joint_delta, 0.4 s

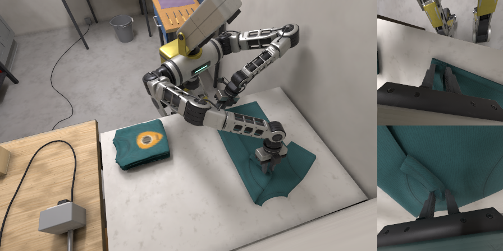R joints 105 2 -120 54 -77 70 -109, 617 -58 32, 29 -11 -95, 37 93 0, 24. L joints 115 28 -112 132 109 -45 71, 250 -2 30, -15 -38 -91, 34 85 -41, 24. Torso joints 242. Base. Camera 675 -508 856, -45 33 -83, 63 78 -3

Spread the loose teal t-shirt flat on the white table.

R498461516428516534467510 L543495522487545429494510 B500500500
